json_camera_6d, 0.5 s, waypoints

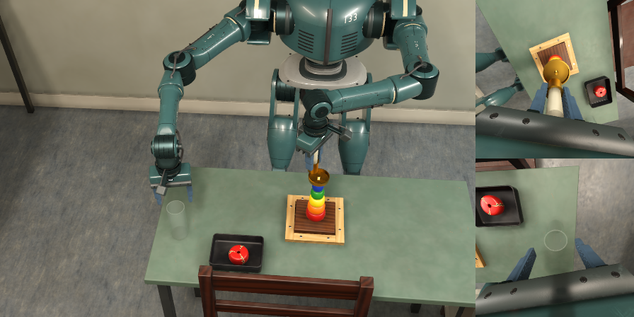R -179 113 1716, 4 69 73, -100 9 -3, 77. L 210 9 1678, 5 70 71, -63 57 -53, 28. Base. Camera 1464, -3 -70 -72
{"right": {"position": [-0.179, 0.113, 1.716], "rotation": [0.080, 0.723, -0.686, -0.996, 0.086, -0.026], "gripper": 0.077}, "left": {"position": [0.210, 0.009, 1.678], "rotation": [0.773, 0.424, -0.472, -0.633, 0.569, -0.525], "gripper": 0.028}, "base": [0.000, 0.000, 0.000]}

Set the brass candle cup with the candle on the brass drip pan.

{"right": {"position": [-0.181, 0.125, 1.727], "rotation": [0.071, 0.718, -0.693, -0.997, 0.071, -0.029], "gripper": 0.077}, "left": {"position": [0.210, 0.009, 1.678], "rotation": [0.772, 0.425, -0.472, -0.634, 0.568, -0.525], "gripper": 0.019}, "base": [0.000, 0.000, 0.000]}
